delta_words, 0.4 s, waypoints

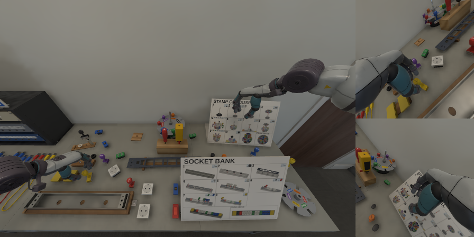R 324 374 463, -1 100 -1, -43 1 90, 35, tips 21 30 153, 34 86 155, 9 86 154. L -475 591 262, 1 100 0, -26 0 -96, 32, tips 21 -32 153, 34 -84 155, 9 -85 154. Base. Head 0 42. Camera 1458, 0 67 74, 100 0 0

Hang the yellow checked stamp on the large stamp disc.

R up 1 close 1t500500500i500500500m500500500 L right 1 down 9 close 1t500500500m500500500 B500500500
